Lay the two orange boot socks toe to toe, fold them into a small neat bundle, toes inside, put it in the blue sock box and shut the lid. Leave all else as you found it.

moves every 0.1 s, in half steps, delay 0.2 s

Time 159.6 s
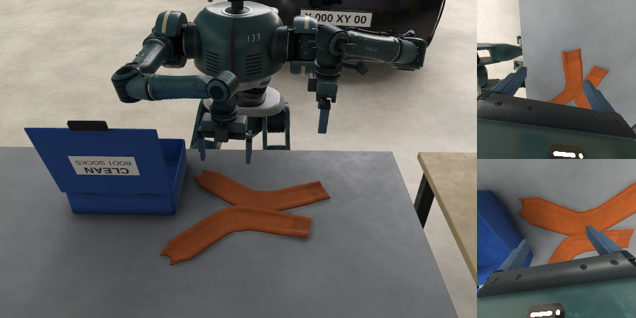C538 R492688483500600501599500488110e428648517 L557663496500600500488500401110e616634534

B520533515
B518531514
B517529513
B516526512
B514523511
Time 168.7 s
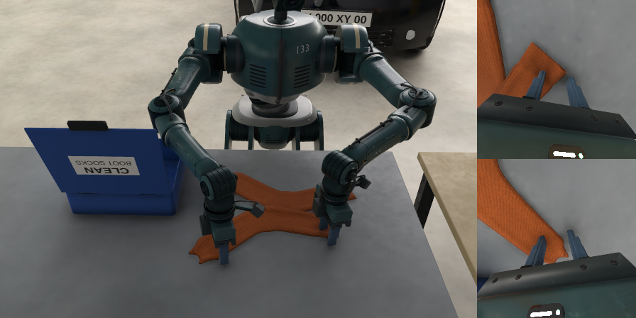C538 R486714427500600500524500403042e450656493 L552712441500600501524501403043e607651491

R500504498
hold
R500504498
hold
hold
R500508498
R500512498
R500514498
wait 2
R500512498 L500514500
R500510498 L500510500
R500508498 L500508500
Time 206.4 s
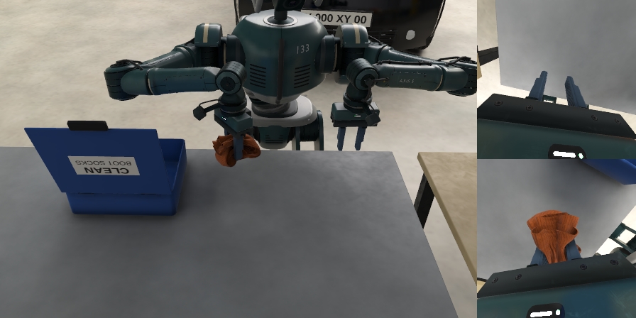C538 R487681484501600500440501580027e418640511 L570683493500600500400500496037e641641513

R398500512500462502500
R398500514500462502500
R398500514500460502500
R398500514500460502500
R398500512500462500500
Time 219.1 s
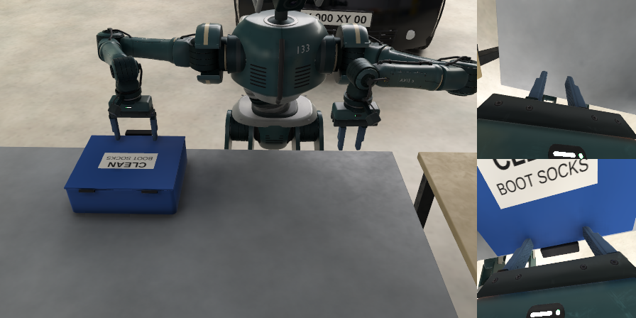C538 R421691518500600499400500503098e394648587 L571683493500600500400500496037e641641513

R500534502
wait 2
R498530502 L498494498e500490502
R498518502e500492504 L496484498e502478502
R500500502e500476504 L496470498e500468500
R500478502e500462504 L498454498e500460498
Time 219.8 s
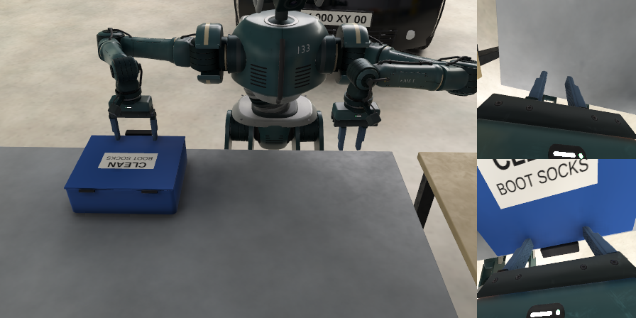C538 R421691518500600500400500503098e394648587 L571682493500600500400500496037e641639513

R500452500e500456502 L500444500e498454498
R500446500e500456500 L500450500e500452500
R500460500e500460500 L500462500e500458500
R500462500e500458500 L500462500e500460500
R500460498e500458500 L500460500e500460500
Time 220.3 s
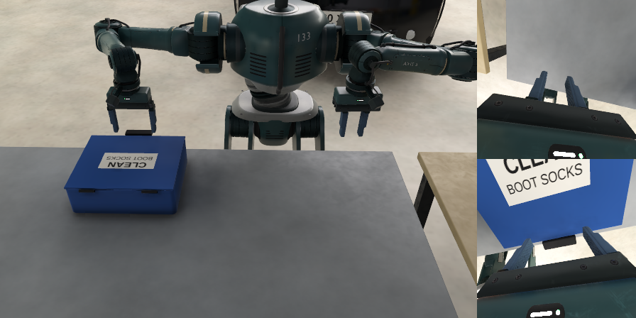C538 R421682518500600500400500503098e394637587 L570669493500600500400500496037e641627513

R500460500e500460500 L500462500e500460500
R500462500e500460500 L500464500e500460500
R500470500e500456502 L500470500e502462500
R500486500e500470502 L500486500e504478502
hold
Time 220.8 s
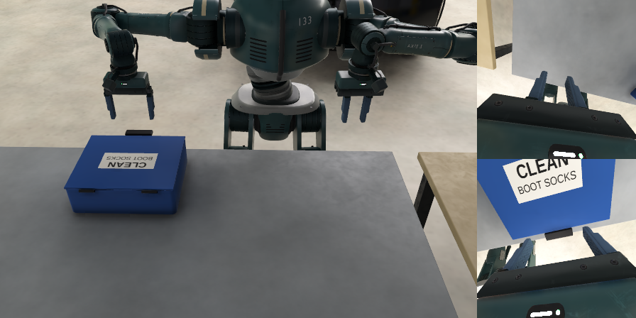C538 R421671518500600500400500503098e394625587 L570659493500600500400500496037e641616513

hold
hold
R500498500 L500498500
hold
hold
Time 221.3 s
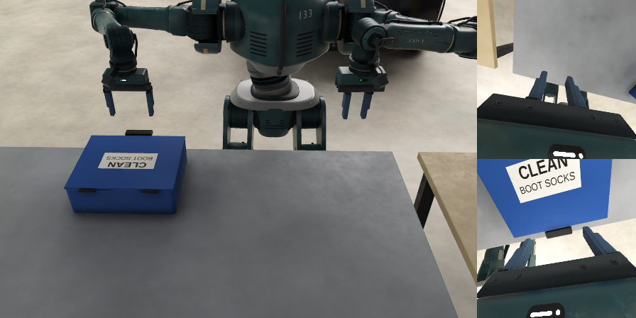C538 R421671518500600500400500503098e394624587 L570658493500600500400500496037e641616513

hold
hold
hold
hold
hold
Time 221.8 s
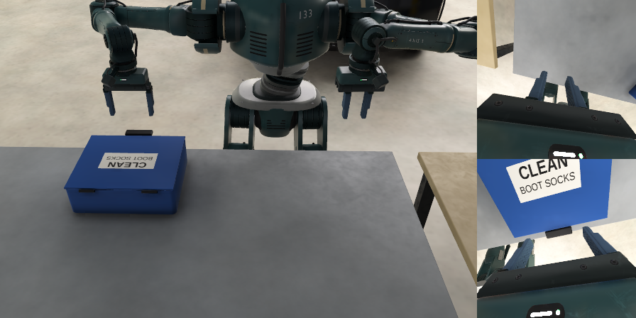C538 R421670518500600500400500503098e394624587 L570658493500600500400500496037e641616513

hold
hold
hold
hold
hold
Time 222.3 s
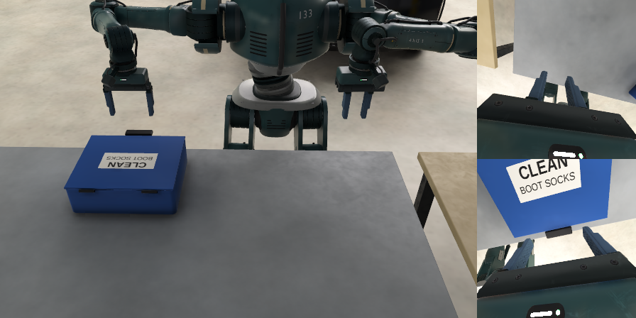C538 R421670518500600500400500503098e394624587 L570658493500600500400500496037e641616513

done
